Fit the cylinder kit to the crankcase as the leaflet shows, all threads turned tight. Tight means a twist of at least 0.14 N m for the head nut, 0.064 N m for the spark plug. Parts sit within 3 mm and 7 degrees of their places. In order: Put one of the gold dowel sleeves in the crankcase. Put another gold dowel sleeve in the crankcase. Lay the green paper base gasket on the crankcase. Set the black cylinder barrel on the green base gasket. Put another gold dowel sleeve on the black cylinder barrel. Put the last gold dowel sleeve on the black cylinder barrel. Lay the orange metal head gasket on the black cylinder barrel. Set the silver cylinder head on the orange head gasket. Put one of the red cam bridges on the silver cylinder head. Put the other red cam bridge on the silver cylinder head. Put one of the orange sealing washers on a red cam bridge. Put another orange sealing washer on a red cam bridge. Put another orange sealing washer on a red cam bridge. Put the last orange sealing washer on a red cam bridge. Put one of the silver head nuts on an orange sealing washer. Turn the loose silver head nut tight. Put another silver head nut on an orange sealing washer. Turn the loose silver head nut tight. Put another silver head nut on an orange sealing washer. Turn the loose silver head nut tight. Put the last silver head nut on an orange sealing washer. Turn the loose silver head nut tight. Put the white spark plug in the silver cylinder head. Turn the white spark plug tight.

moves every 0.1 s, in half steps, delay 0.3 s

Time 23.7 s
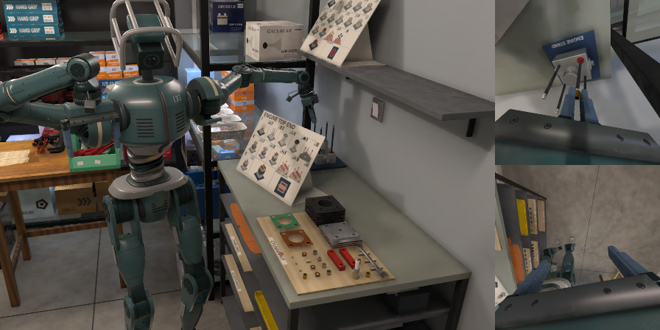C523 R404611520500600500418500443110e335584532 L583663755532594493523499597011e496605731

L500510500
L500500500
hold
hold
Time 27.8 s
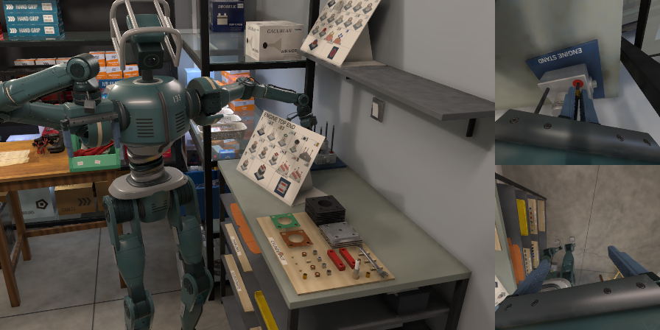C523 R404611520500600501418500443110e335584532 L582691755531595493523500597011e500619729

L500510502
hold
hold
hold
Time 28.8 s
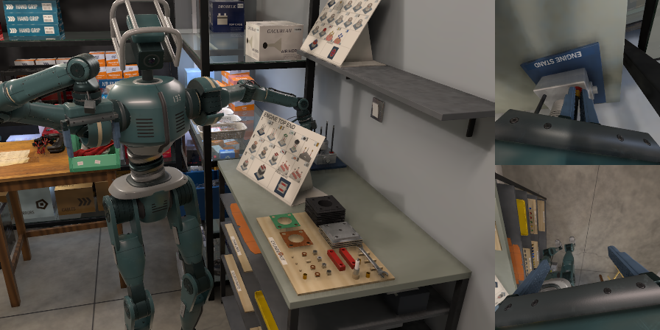C523 R404611520500600500418500443110e335584532 L582695755532594493523499597018e500621729

L494466502
L492440501
L494422500
L498412500
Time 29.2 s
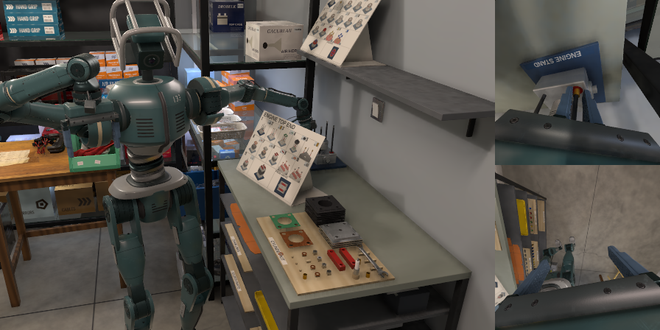C523 R404611520500600500418500443110e335584532 L582693755532594493523499597020e499619730

L500410500
L498412496498500502503
L495416490500502502500
L485438463504516506500
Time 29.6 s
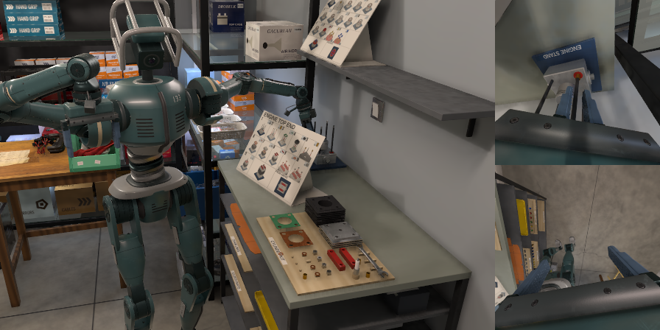C523 R404611520500600500418500443110e335584532 L581675755533594494523499597020e495610731

L468474423509538515500
L458502391512552521500
L457512377514558525500
L466510383515560519500
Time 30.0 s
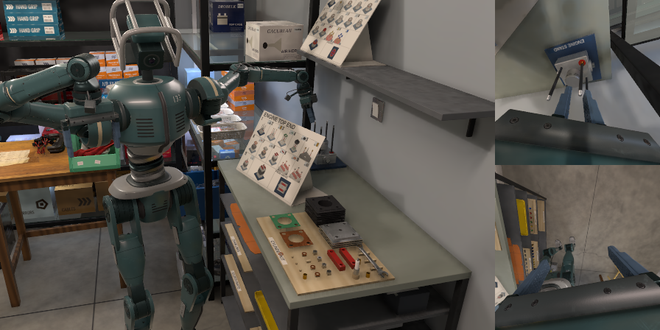C523 R404611520500600500418500443110e335584532 L579660750528596493531498595023e492601732

L485506401516562507500
L500500418514564495500
L509498426515566489500
L513496431515566485500
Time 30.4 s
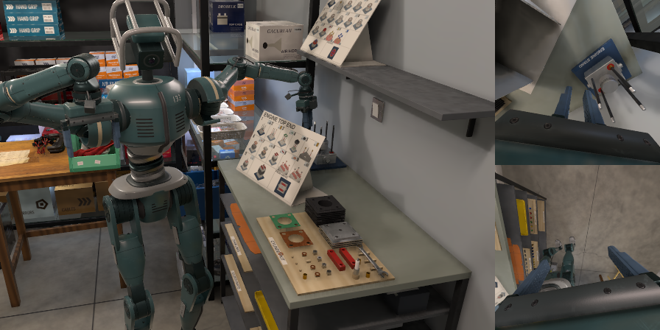C523 R404611520500600500418500443110e335584532 L572661728512599495564496577023e491596731

L519494431515566485500
L521490431515566485500
L521484431515564485500
L519480431515564485500
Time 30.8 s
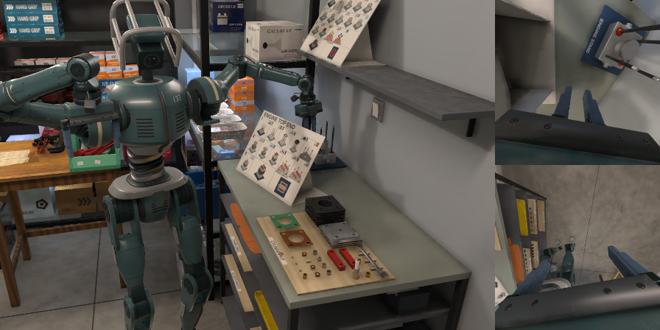C523 R404611520500600500418500443110e335584532 L573661709519598501594482530023e494595730

L515476431515564485500
L513470431517566487500
L513464431521564488500
L509460432525562488500
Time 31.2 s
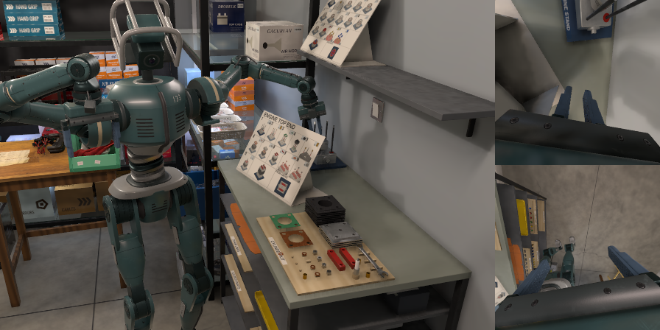C523 R404611520500600500418500443110e335584532 L578657694530596501594471480023e497595728

L505454432525564490500
L503452432525564490500
L501454432523562488500
L499460430523564488500
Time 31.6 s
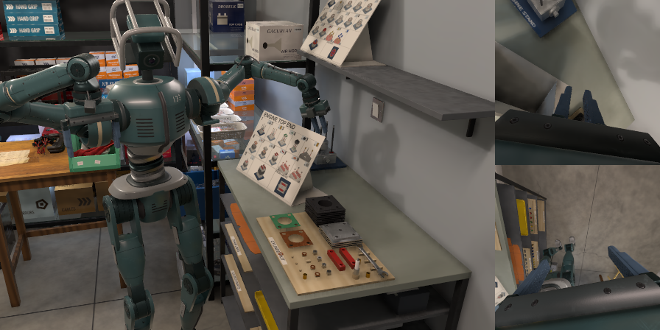C523 R404611520500600500418500443110e335584532 L580649679538592501570472435023e503594726

L495468429525564490500
L491480425525564490500e538516479
L490490423527562492500
L486498419527562494500
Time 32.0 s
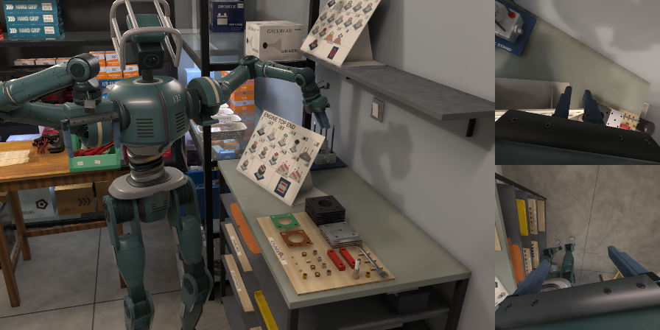C523 R404611520500600500418500443110e335584532 L581640664545589498529483406023e509595722

L482510418528564496500
L478520416528564496500
L476528414526562496500
L474534412526562496500
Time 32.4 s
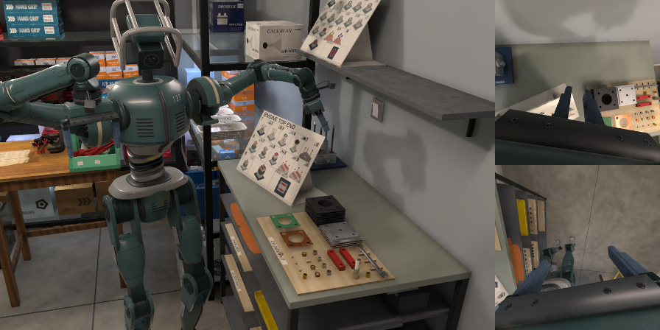C523 R404611520500600500418500443110e335584532 L578638647547588494483503402023e519599715

L472536412529564494500
L472536412529564494500
L472538412527564494500
L474540412525564494500
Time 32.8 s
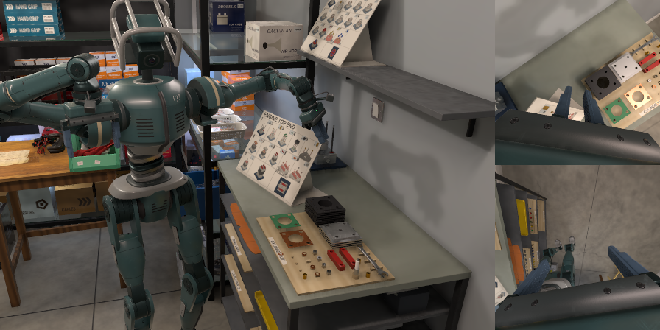C523 R404611520500600500418500443110e335584532 L573644629546588491440523423023e531608704

L475542410525564492500
L473542410525564490500
L473542410525564492500
L473542410525564492500
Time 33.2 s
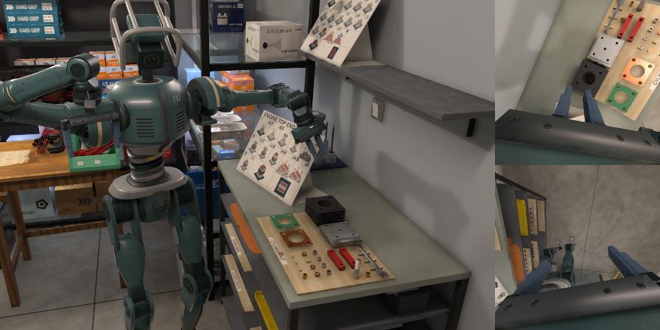C523 R404611520500600500418500443110e335584532 L568653610544589487414538465023e539622687

L473544410523564492500
L474544412523564490500
L476542412525564488500
L476542412525564486500e498514424
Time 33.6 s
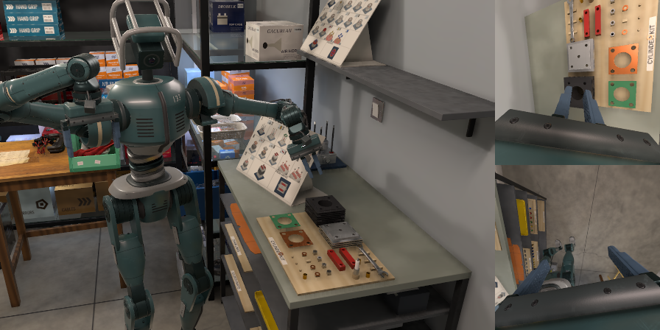C523 R404611520500600500418500443110e335584532 L562662590543589483412545515023e542631670

L478542414523564486500
L480540416523564484500
L480540416523564484500
L482540416523562484500
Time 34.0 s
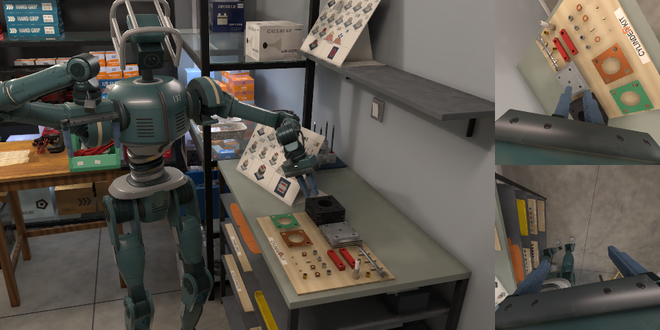C523 R404611520500600500418500443110e335584532 L557672571541589480434544561023e541635653

L482538420523562484500
L483536425523562482500
L483536427523562482500
L484538421523562482500
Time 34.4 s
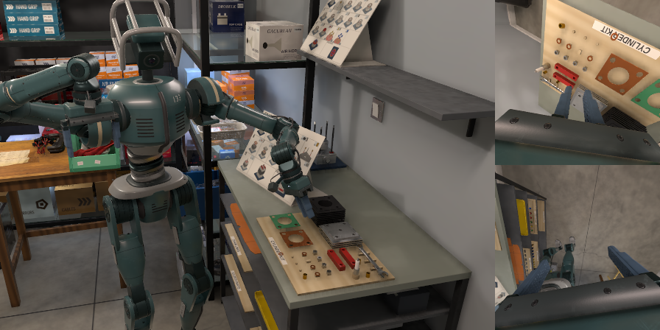C523 R404611520500600500418500443110e335584532 L553681553541588477476535591023e538637637

L483540410524562480500
L484544415522558480500
L487546433519552481500
L491546455515538487500
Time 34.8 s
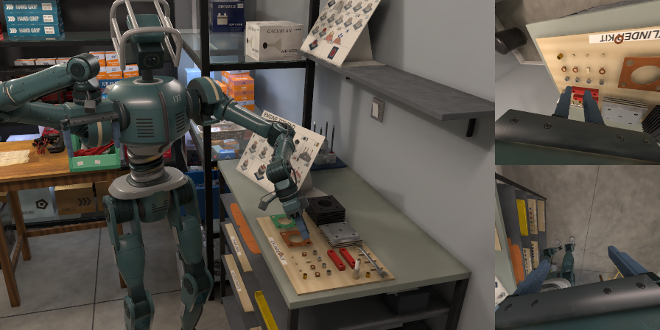C523 R404611520500600500418500443110e335584532 L550689536542587474523517596023e531637621

L496548476507518492500
L499538490
L500518498
L500504502
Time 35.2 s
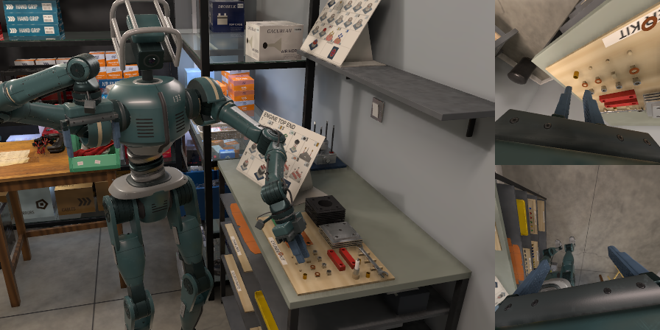C523 R404611520500600500418500443110e335584532 L547699523543586472555500584023e522639611

hold
hold
hold
hold
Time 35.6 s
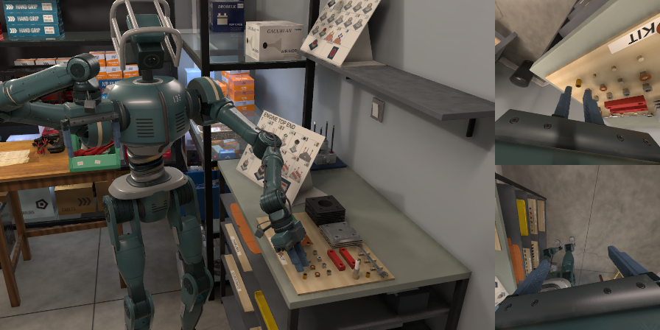C523 R404611520500600500418500443110e335584532 L547703522543586472555500584023e521640610

hold
L504512498
L508522495
L506524494
L502518498
L500518500
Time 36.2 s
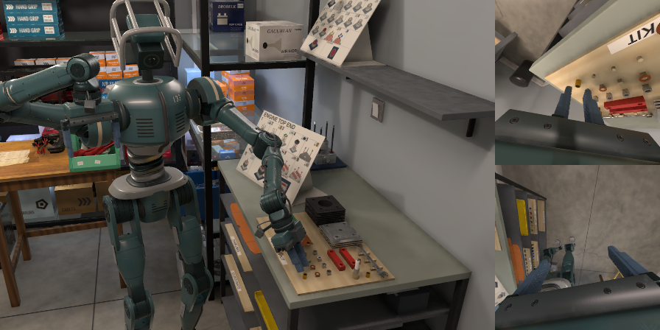C523 R404611520500600500418500443110e335584532 L547705522543586472555500584023e520641609

L500518500500498500500
hold
hold
L500500500
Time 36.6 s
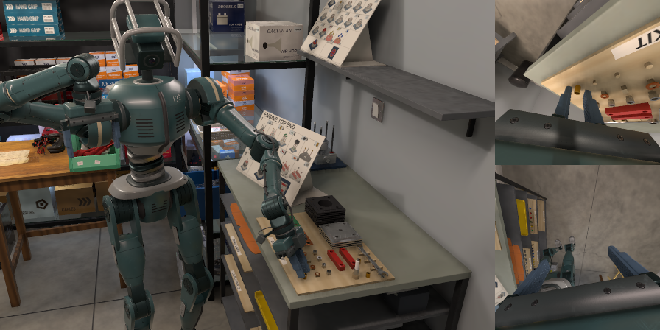C523 R404611520500600500418500443110e335584532 L548708521543586472555500584023e519642609

L500500500500500500486
hold
hold
L500500500
hold
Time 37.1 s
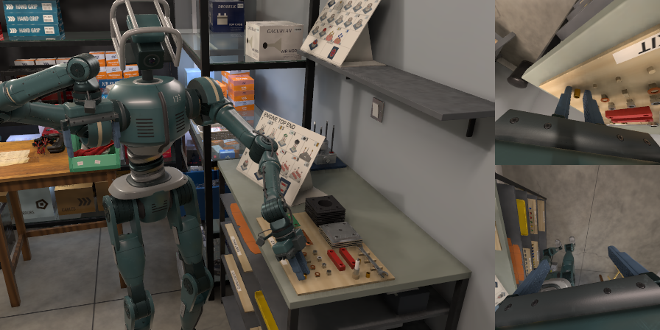C523 R404611520500600500418500443110e335584532 L548710521543586472554500584017e518643608

hold
L500492500
L500476500
L500466500
L500466500
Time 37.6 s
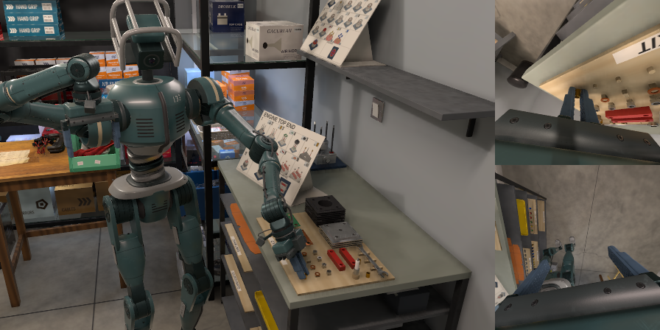C523 R404611520500600500418500443110e335584532 L548709521543586472554500584011e518642608

L500476500
L500488500
hold
hold
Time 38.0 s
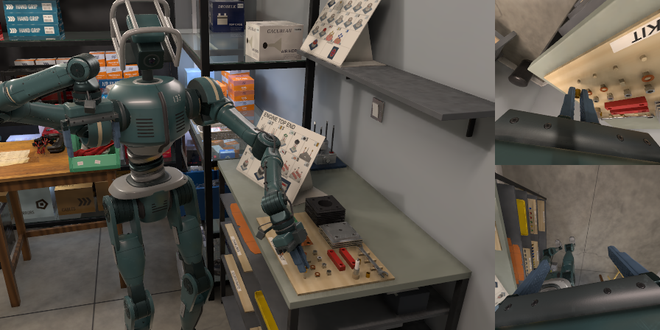C523 R404611520500600500418500443110e335584532 L548703521543586472554500584011e521640609

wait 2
B496502500
B485507501
B473513502
B469516502
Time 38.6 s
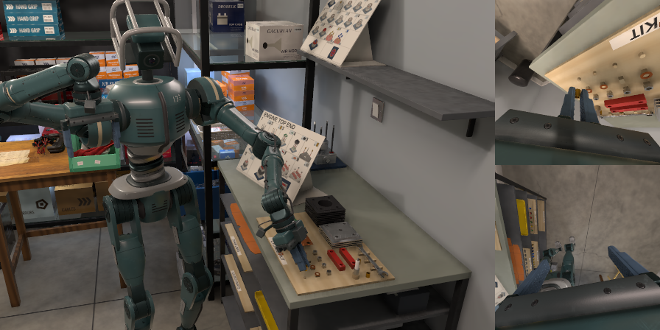C523 R404611520500600501418500443110e335584533 L548702521543586472554500584011e521640610

B475513501
hold
hold
hold
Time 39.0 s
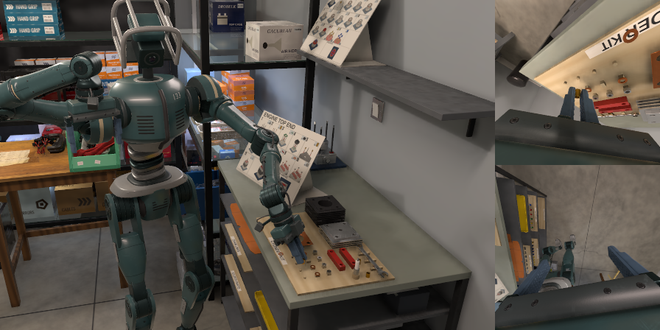C523 R402611532500600500418500443110e334584545 L547702534544586472554500584011e519640623

hold
hold
hold
hold
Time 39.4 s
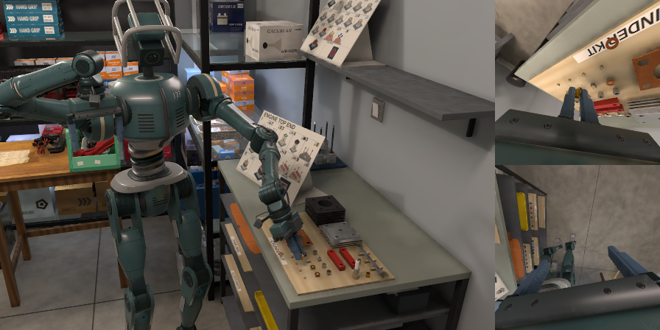C523 R402612532500600501418500443110e334584545 L546703535543586472554500584011e519640623

L509492521500494504500
L518480549499486508500
L530470578499478512500
L535464595499472514500
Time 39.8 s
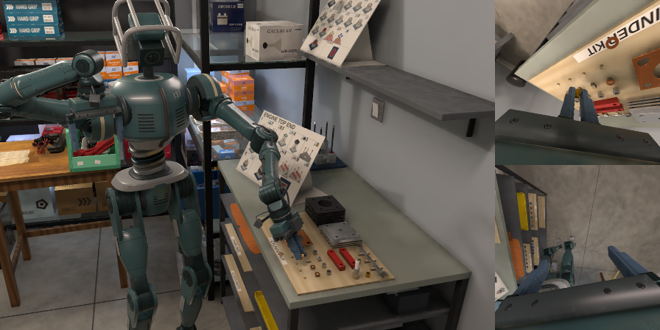C523 R402611533500600501418500443110e334584545 L546702535543586472554500584011e520640625

L542460607501466516500
L546458612503462516500
L548456614503462516500
L546458614503462516500
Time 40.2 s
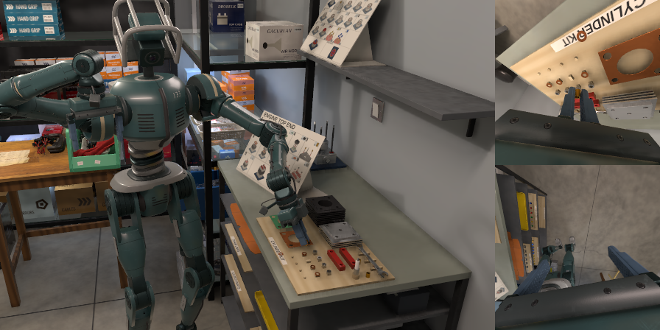C523 R402611533500600501418500443110e334584545 L553695553540589479537505593011e532638641

L548458614503462516500
L550458614505462514500
L550458614505462512500
L550458612507462511500e513466567
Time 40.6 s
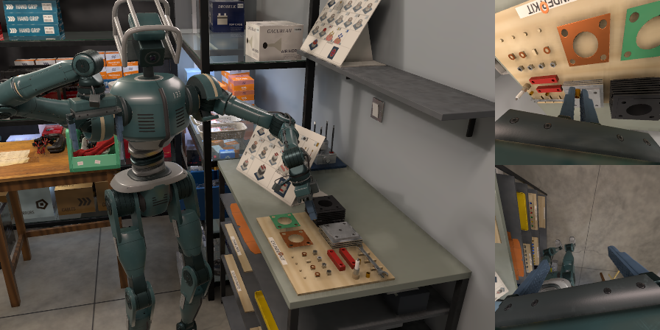C523 R402611533500600501418500443110e334584545 L563686578534594491510506599011e539633659

L550458612507462511500
L550458610507462511500
L552460612507462511500
L552460612510462507500
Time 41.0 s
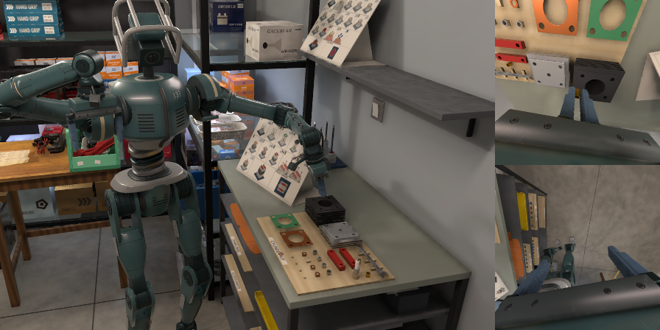C523 R402611533500600501418500443110e334584545 L572677599528596501485503599011e541629671

L550460614512462505500
L550464614512462505500
L545470618512462505500
L541476621512462501500
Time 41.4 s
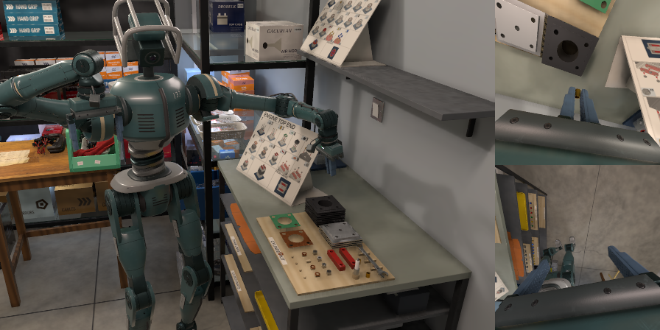C523 R402611533500600500418500443110e334584545 L584667627518597515454495589011e541622686

L537484625512460497500
L533492627515460493500
L529496628515460491500
L525498628513462491500
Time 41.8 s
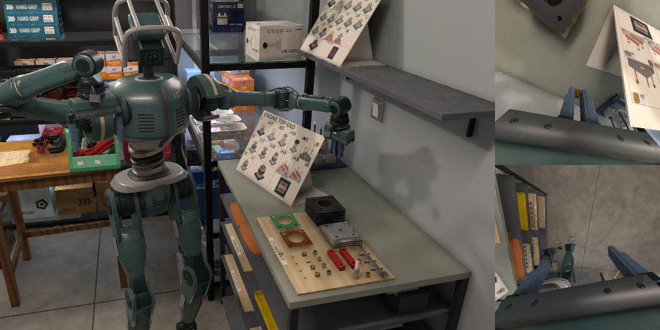C523 R402611533500600500418500443110e334584545 L593661653510596527431487571011e539619695

L521496630513462489500
L517494630511462489500
L515494627509464489500
L513492627509466487500
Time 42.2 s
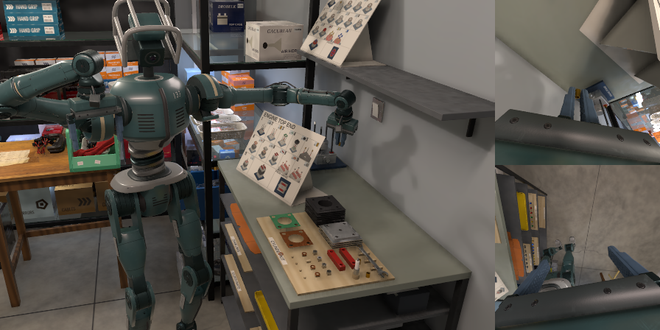C523 R402611533500600500418500443110e334584545 L599660680506592539412487546011e536616705

L511492629509466489500
L509494627507468488500
L505498621507472490500
L502498610507476490500
